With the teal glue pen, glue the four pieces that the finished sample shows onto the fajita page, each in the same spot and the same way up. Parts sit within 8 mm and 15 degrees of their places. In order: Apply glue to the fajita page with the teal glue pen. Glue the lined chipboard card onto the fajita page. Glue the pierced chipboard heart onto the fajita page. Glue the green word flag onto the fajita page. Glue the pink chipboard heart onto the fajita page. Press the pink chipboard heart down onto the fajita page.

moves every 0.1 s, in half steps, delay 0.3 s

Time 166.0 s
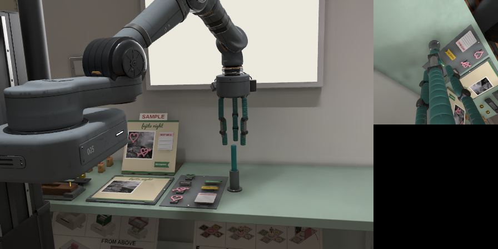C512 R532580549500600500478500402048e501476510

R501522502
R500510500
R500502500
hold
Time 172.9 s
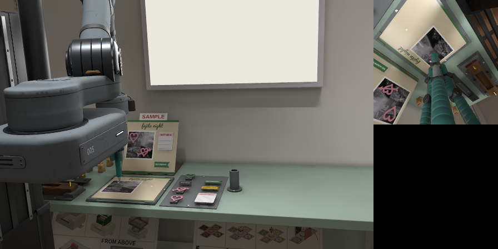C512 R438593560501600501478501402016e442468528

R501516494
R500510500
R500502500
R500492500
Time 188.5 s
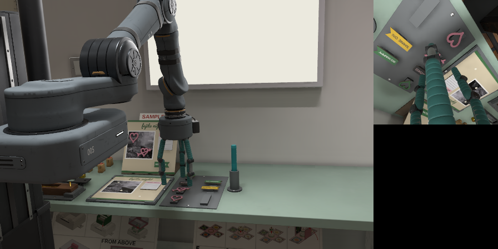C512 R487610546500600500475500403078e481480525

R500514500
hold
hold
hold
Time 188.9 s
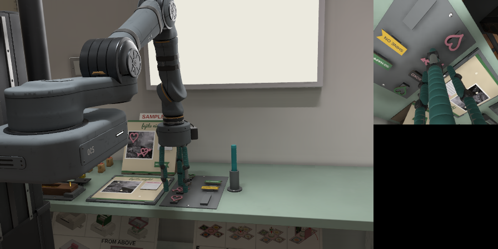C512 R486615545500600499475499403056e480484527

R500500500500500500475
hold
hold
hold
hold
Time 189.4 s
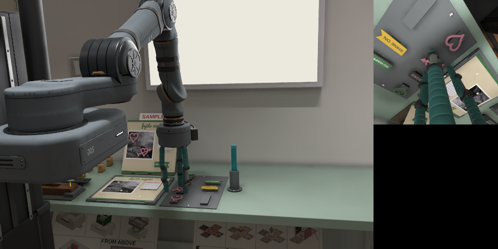C512 R486615545500600500475500403055e480485528

hold
R500494500
R498480500
R483470502
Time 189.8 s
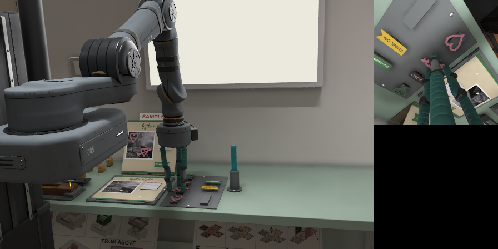C512 R486615545500600500475500403035e480485528

R455464507
R425472512500500500500
R404486516
R395498516
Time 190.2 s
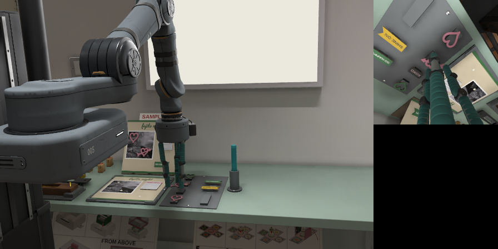C512 R484610545500600500475500403034e479481527

R393500517
R396500514
R400500515
R417508513e429504522
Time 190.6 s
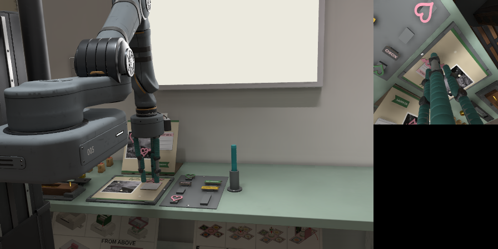C512 R463608548500600500475500403034e464477530

R438518510e448516520
R462522505e467518517
R483520502e485518511
R496514501
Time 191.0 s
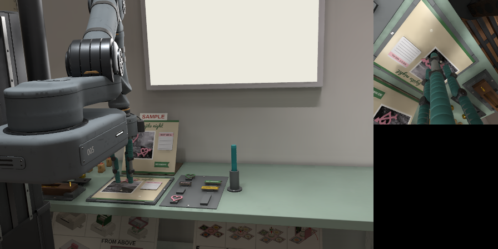C512 R444609551500600500475500403034e446477534

R500506500
hold
hold
hold
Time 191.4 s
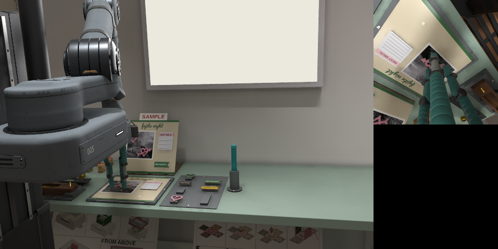C512 R440612552500600500475500403034e442481537

R502506500500502500500
R502510500
R502514500
R502512500500502500500
R502510500
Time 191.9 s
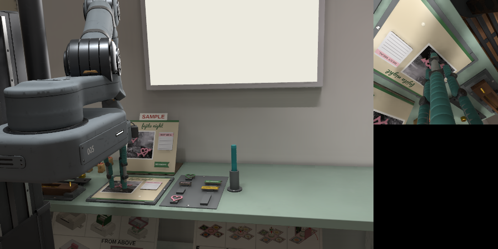C512 R440612551500600500475500403034e442481537

R500506500
R500504500
hold
hold
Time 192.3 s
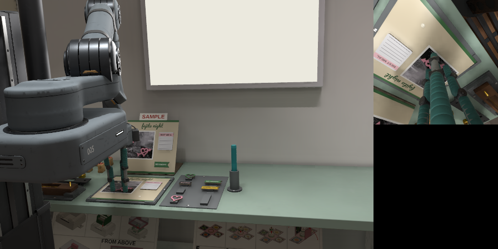C512 R441615551500600500474500404034e442484538

R500502500500500500518
R500500500
hold
R500496500
R500484500
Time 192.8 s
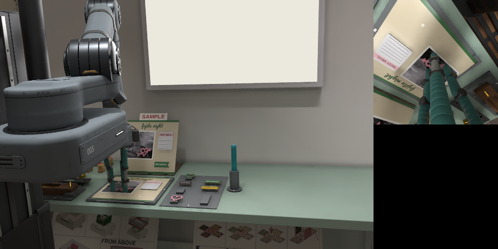C512 R441616551500600500474500404035e442484538

R506470499
R533460502
R563458505500498500500
R591474508
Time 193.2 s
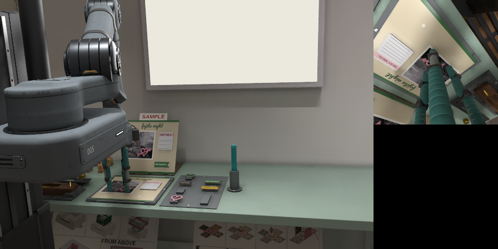C512 R441614551500600500473500404053e442482537

R608490512
R613500511500498500500
R613502511
R613500509
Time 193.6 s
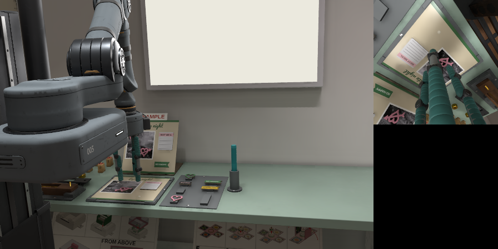C512 R450607552500600500475500403053e452476533

R615498510500498498500
R615500510
R613500511
R609500510500498500500
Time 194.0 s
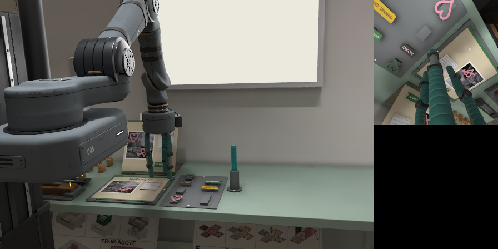C512 R474606555500600500475500403053e471479530

R600500510
R586504509500498498500
R566510508
R540514506
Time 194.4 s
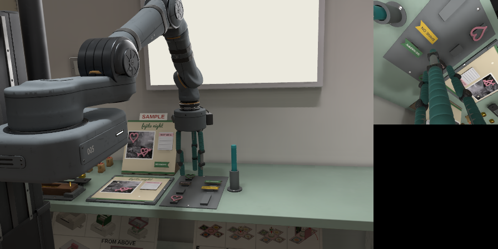C512 R501606558499600500477499403053e487485526

R518514502
R506510501
hold
hold
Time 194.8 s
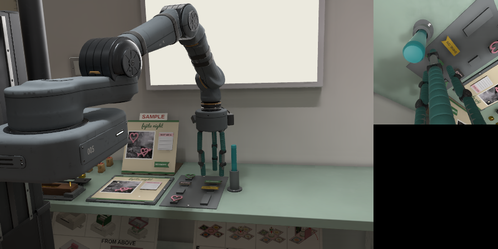C512 R516608559499600499478499402053e495492524

hold
R493504496
R485512492
R487520493
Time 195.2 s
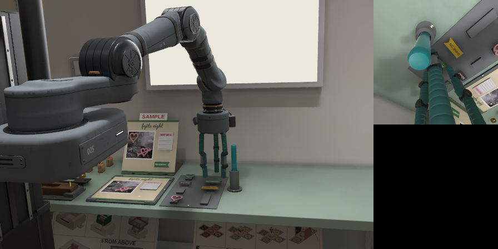C512 R516609559500600500478500402053e495493524

R495526497
R498522500
R500514500
hold
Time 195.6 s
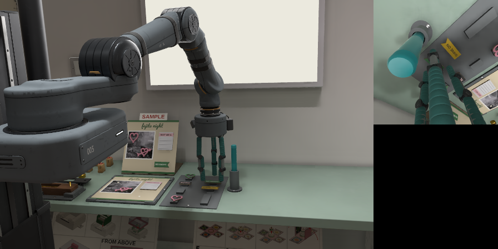C512 R514612558500600500478500402053e495493524

hold
hold
R500500500500500500475
hold
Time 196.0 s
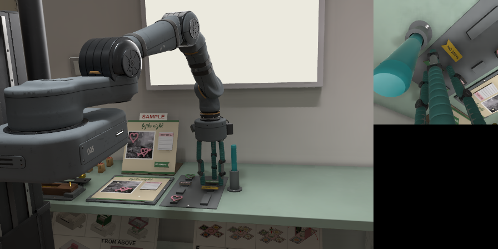C512 R514615558500600500478500402053e495496525

hold
hold
hold
hold
hold
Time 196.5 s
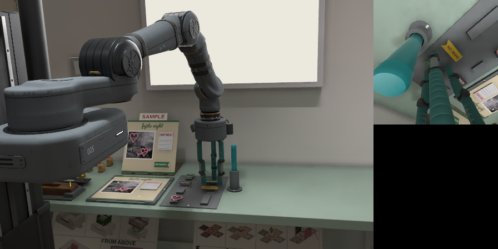C512 R514615558500600500478500402041e495496525

hold
R500494500
R498480500
R482468491
R453464480
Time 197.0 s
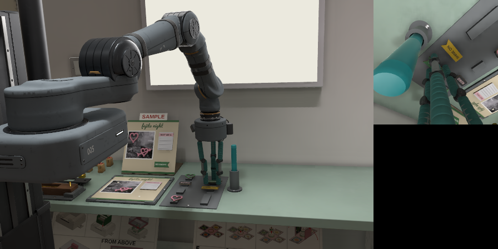C512 R514615558500600500478500402031e495496525

R425472471500500500500
R406488465
R396498460
R396502460
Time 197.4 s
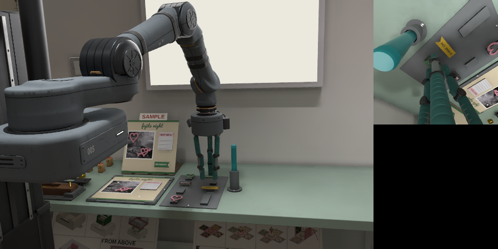C512 R510609556500600501478501402031e492488524

R396500460
R395500460
R398500461
R402502462
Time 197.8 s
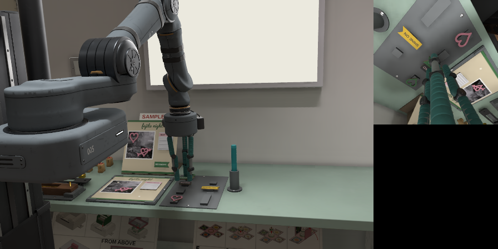C512 R489608548501600501478501403031e481479525

R418508465
R435516472
R460522480
R481522493
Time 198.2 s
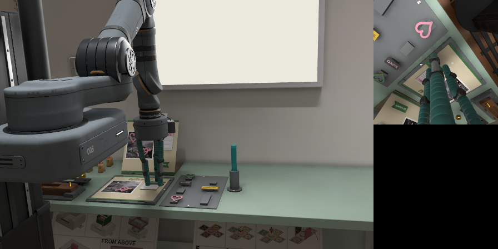C512 R467607539500600500478501402031e466475528

R494516499500502502500
hold
R502502500
hold
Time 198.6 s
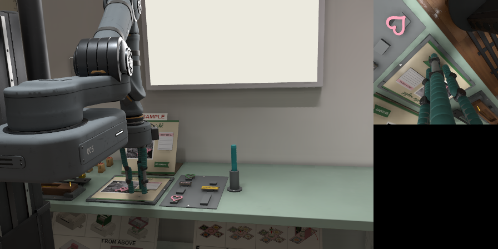C512 R458612535501600500478500402031e457478532

hold
R500504502
R498510501
R498512500
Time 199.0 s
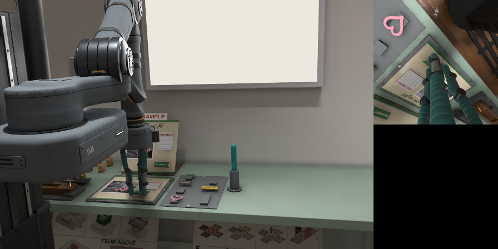C512 R458613535500600500477500403031e458479532

R498512500500498500500
R500510500
R500506500
R500504500
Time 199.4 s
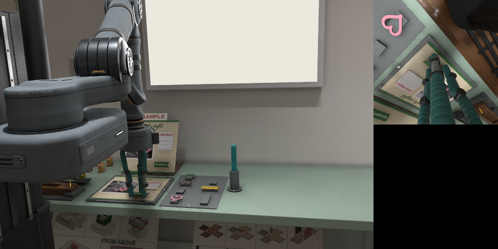C512 R457614535500600500477500403031e457481533

hold
hold
R500502500500500500517
R500500500
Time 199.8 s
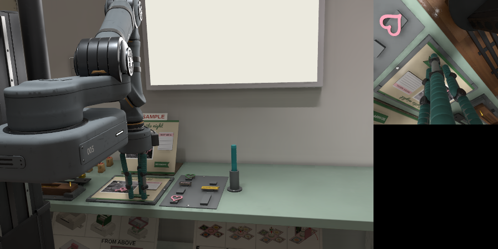C512 R457615535500600500478500402031e457482534

hold
R500498500
R500488500
R504476499500502500500
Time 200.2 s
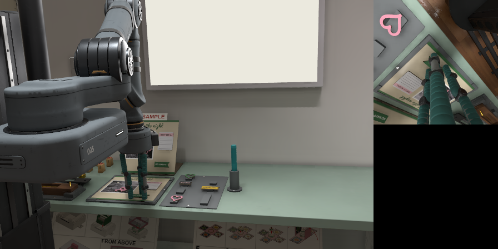C512 R457615535501600501478501402038e457482534

R522460495
R543454492500504500500
R569470488
R588488485498504501500
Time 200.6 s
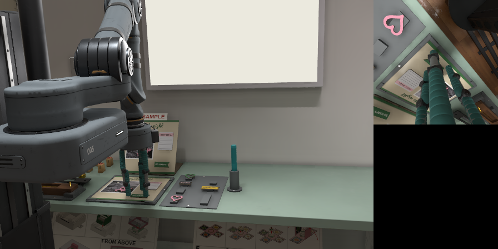C512 R458612535500600500477501403048e457480532

R591500483498504501500
R584502484500504500500
R567506488500504500500
R549510492500504500500e541510493
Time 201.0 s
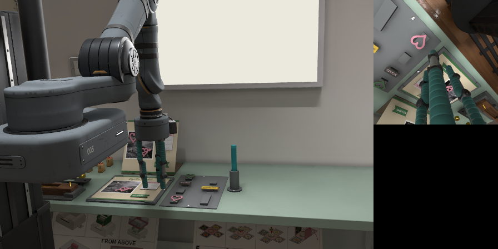C512 R473606532500600500474500403048e470473525

R528512496e525512500
R512514501e509512504
hold
R500502500502502500500
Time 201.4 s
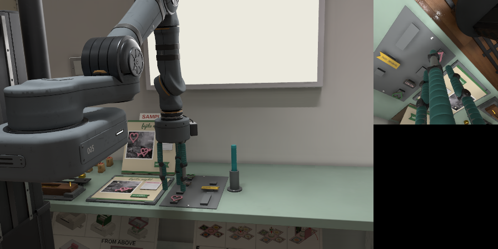C512 R487608530500600499472499404048e483475521

hold
R500500500500500500500
hold
hold
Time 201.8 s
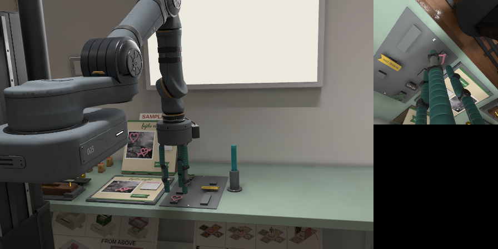C512 R487609530500600500471500404048e484477522

R495504495
R492512490
R492520492
R495526497500502500500
